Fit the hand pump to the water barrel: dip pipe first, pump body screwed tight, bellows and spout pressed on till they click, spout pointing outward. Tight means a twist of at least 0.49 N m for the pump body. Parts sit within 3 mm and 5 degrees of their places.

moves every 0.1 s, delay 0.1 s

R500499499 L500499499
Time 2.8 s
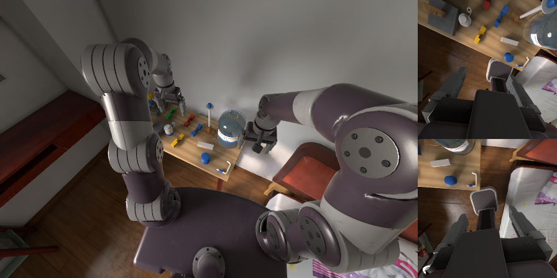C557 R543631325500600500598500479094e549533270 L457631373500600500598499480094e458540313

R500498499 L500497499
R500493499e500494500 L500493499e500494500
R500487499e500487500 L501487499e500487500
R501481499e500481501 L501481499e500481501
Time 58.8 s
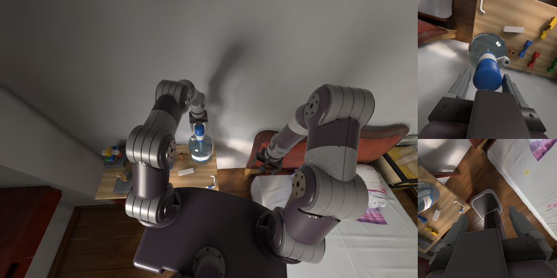C557 R567679325500600500586500449094e563555304 L485679385500600500401500488074e473575335

hold
L499498499
L499493499500499500500
L500487498500498500500
L501484493500495500500
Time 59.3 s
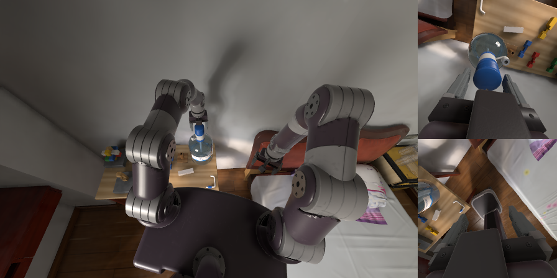C557 R567679325500600500586500449094e563555304 L484678385500600500401500487074e473574335

L502487487500491500500
L503501478500484500500
L505517471500479500500
L506530465500477500500
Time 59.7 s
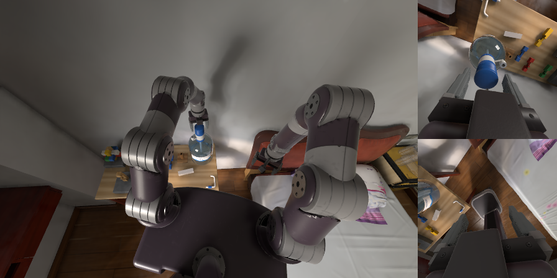C557 R567679325500600500586500449094e563555305 L485674380500600500404500473074e473569332

L506537462500477500464
L507540460500477500500
L507540460500477500500
L507540460500477499500
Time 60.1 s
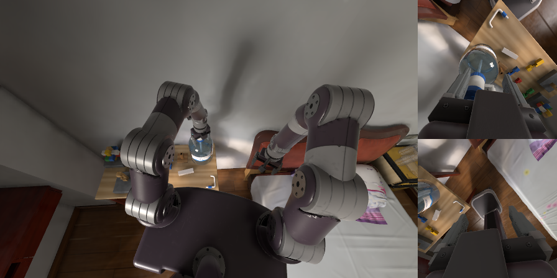C557 R567679325500600500586500449094e563555305 L488689366500600500418500443074e477573330

L506540460500477499500
L506540460500478500500
L507540460500479500500
L507540461500479499500
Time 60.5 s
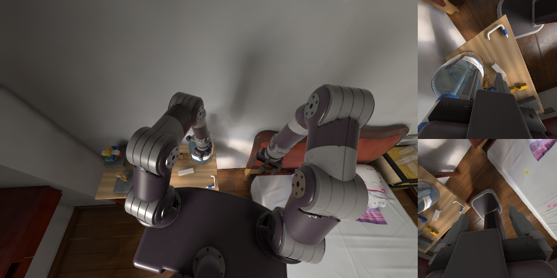C557 R567679325500600500586500449094e563555305 L491706349500600500441500419038e483583330

L508540463500480499500
Re500501501 L510542467500480500500e515540486
Re500500502 L513544472500481500500e513544478
L516545478500482500500
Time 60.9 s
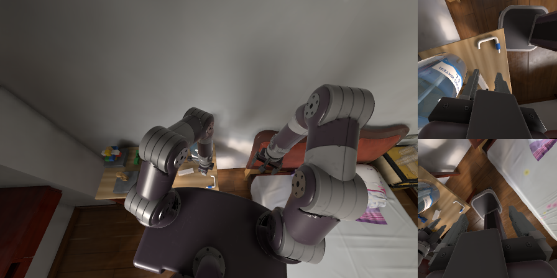C557 R567679325500600500586500449094e563555305 L494724334500600500467499406038e490598327

L518547481501482499500
L516545486501482499500
L512540490500483499500
L507531495500486499500
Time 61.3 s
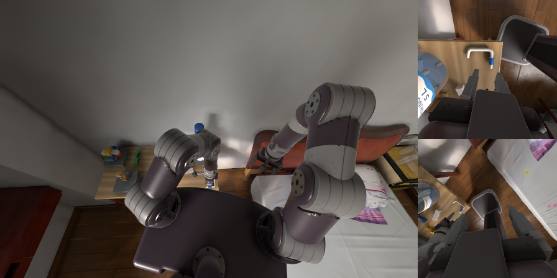C557 R567678325500600500586500449094e562554305 L501743326499600500493500400038e496617320

L503520498500490499500
L502509500
L501502501
hold
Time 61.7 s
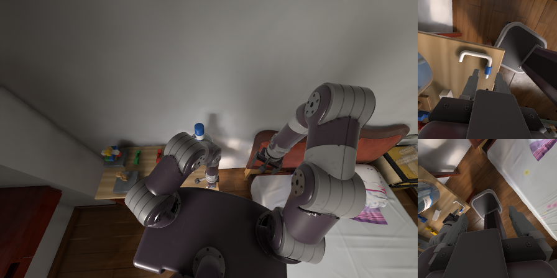C557 R567678325500600500586500449094e563554305 L503753324500600500508500400038e497627318

L500499500
hold
hold
L499507498
L498517496
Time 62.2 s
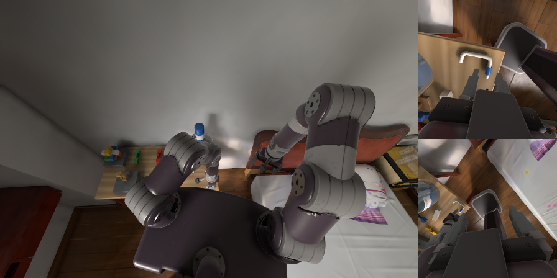C557 R567678325500600500586500449094e563554305 L503753325500600500508500400038e497627318

L498526496
L498530497
L499526498
L499517499
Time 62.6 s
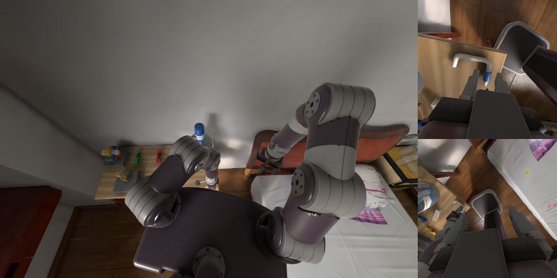C557 R567678325500600500586500449094e563554305 L502763324500600499508499400038e496637317

L500507499
hold
hold
hold
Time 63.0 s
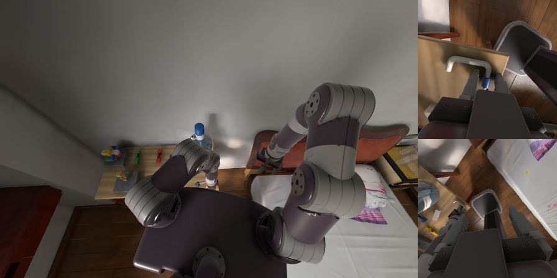C557 R567678325500600500586500449094e563555306 L502767324500600500508500400038e497641317

hold
hold
L499502499500500500462
hold
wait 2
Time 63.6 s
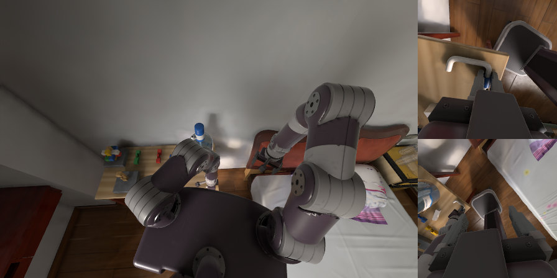C557 R567678325500600500586500449094e563555306 L502767324500600500508500400017e496641317

L500498500
L500491500
L501480501502500498500
L503469503506500495500
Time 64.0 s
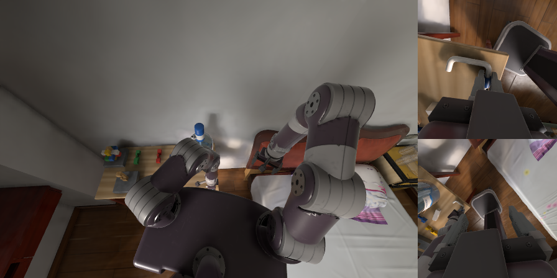C557 R567678325500600500586500449094e562554305 L502765323500600500508500400016e496640316

L504463505509499493500
Re500500499 L501466507511497493500e480473477
Re500501498 L501471509511495492500e490476490
Re500501498 L502475509511494491500e499478501
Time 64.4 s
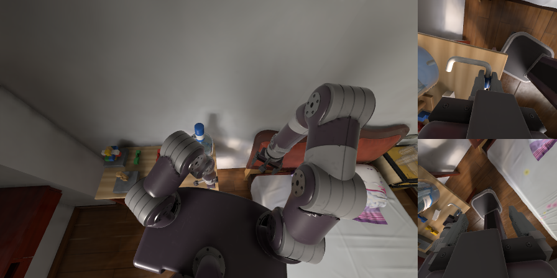C557 R567678325500600500586500449094e563555305 L503751327509599513511512401016e488628307

Re500500498 L503476509511494491500e502479504
Re500500498 L500470514513490491500e503478505
L493461523516480490500
L487453530519472488500
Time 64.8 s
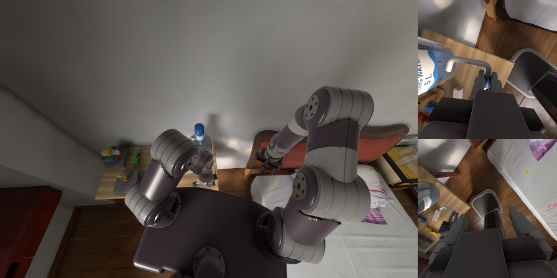C557 R567679325500600500586500449094e562556304 L504741332519593532526526407016e488620308

L482449534521469488500
L480447536522468489500
L480447537524469489500
L479447536526470488500
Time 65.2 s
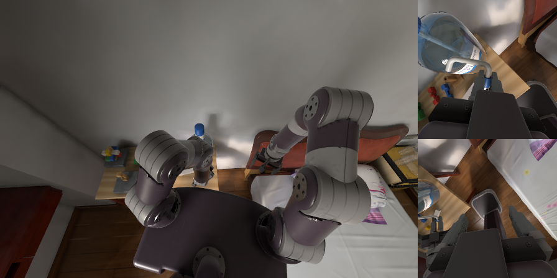C557 R567679325500600500586500449094e563556304 L497720346512576564567541438016e489608308

L478446535528471488500
L478445534530472488500
L478446531531473488500
Re500500499 L477448530533473487500e525506520
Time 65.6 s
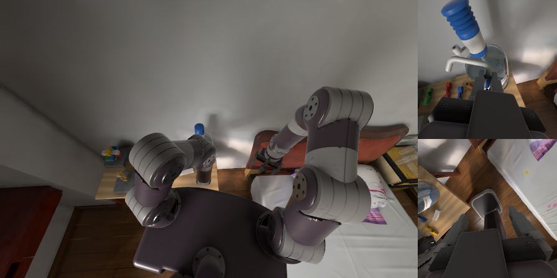C557 R567679325500600500586500449094e562556304 L488698361492545589590541487016e491603306

L477453529533473487500
L477462528532473488500
L476474525530474489500
L477486520525478490500
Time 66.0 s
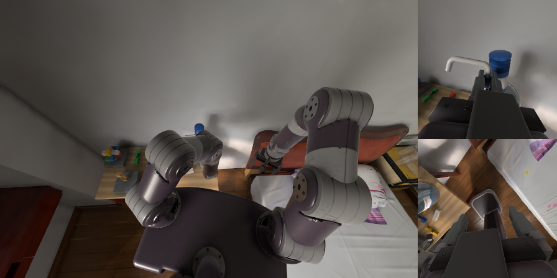C557 R567679325500600500586500449094e562556304 L479681373461508592591519537016e496607312

L482494513518485493500
L489498507511491496500
L495499503505495498500
L498499500
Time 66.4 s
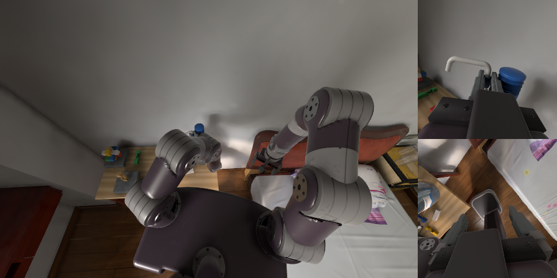C557 R567679325500600500586500449094e562556303 L473679378443492582582501557016e496617317

hold
hold
hold
L498500502501500500500
L498500504
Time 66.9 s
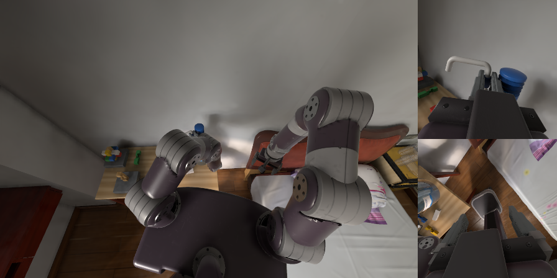C557 R567679325500600500586500449094e562556304 L473679378443492582582500557016e496617318

L498502502
L499503500500501500500
L500505499
L500506499
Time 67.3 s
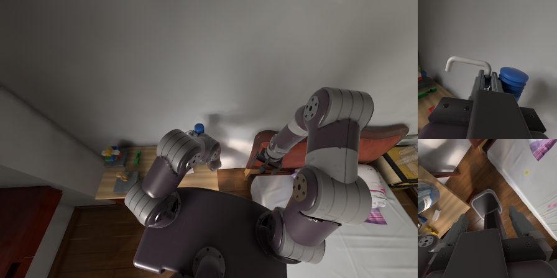C557 R567679325500600500586500449094e562556304 L472680380443491582582500557016e495619318

L499506499
L499504499
hold
L500500499
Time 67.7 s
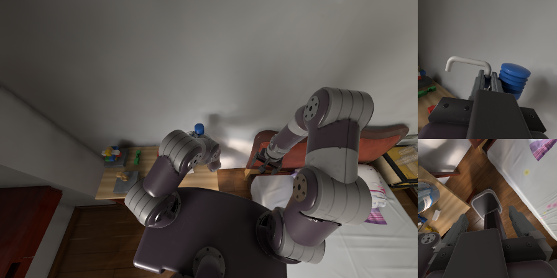C557 R567679325500600500586500449094e562556304 L472682380443491582582500557016e495621318

hold
hold
L499502499
L499505499
L500509499
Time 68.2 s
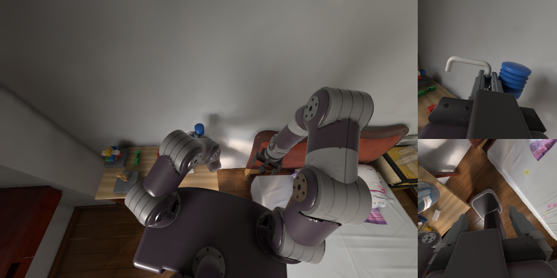C557 R567679325500600500586500449094e562556304 L472683380443491582582500557016e495622318

L500511499
L499511499
L499513499
hold
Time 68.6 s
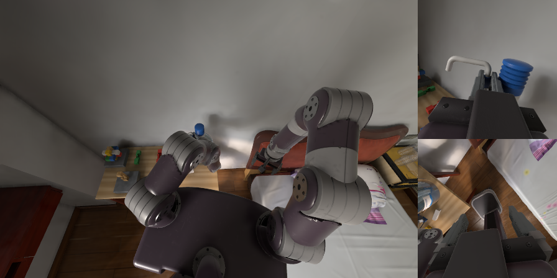C557 R567679326500600500586500449094e562556305 L472685381443488581582499557017e495626320

hold
hold
hold
L500504499
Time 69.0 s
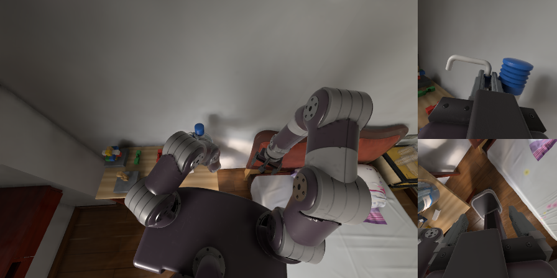C557 R567679326500600500586500449094e562556305 L472685381443488581582499557016e495627320

L500498499
L500497499
hold
hold
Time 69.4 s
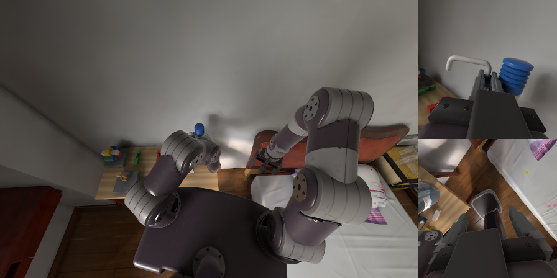C557 R567679325500600500586500449094e562556303 L472685379443491582582500557016e495624318

hold
L500497499500500500510
L500497499500500500506
hold
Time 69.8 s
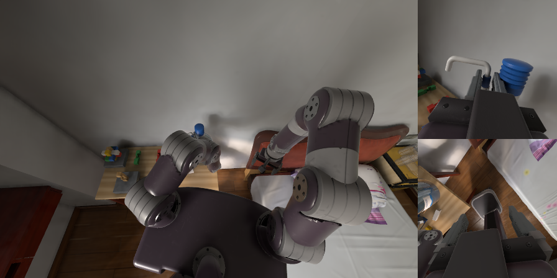C557 R567679325500600500586500449094e562556303 L472685380443491582582500557026e495624318

hold
L500500499
L502500495
L506499490
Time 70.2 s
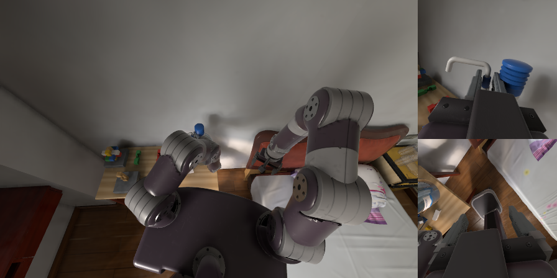C557 R567679325500600500586500449094e562556304 L472685380443491582582500557022e495624318

L511498480
L516497472501500500538
L519493464
L520491460
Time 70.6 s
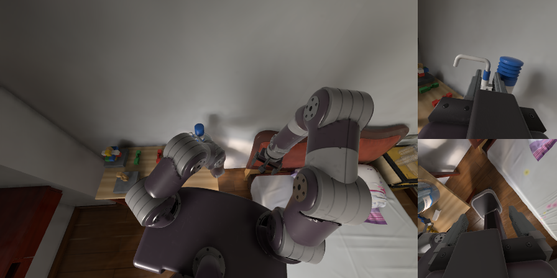C557 R567679325500600500586500449094e562556304 L478684371443491582582500557043e500623314

L516491465
L511493475
L505496488
L500499496
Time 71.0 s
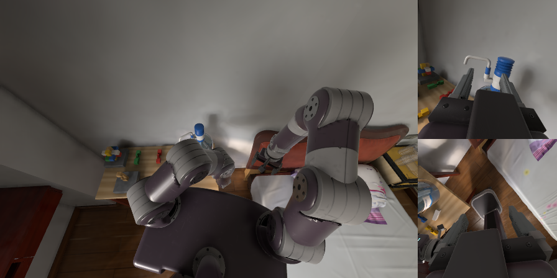C557 R567679325500600500586500449094e562556304 L484681358444491582582500557060e506619304

hold
hold
hold
hold
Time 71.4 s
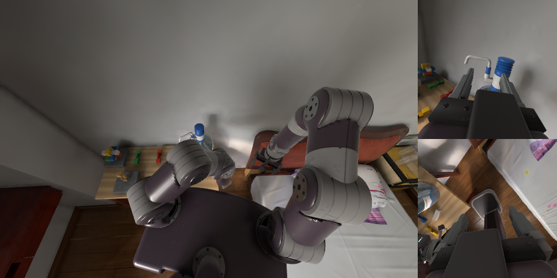C557 R567679325500600500586500449094e562556304 L484681358443491582582500557060e507619303

hold
hold
hold
hold
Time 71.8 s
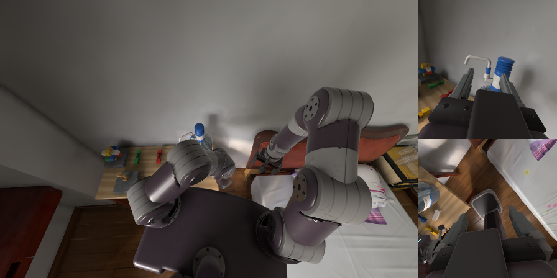C557 R567679325500600500586500449094e562556304 L484681358443491582582500557060e507619303

hold
hold
hold
hold
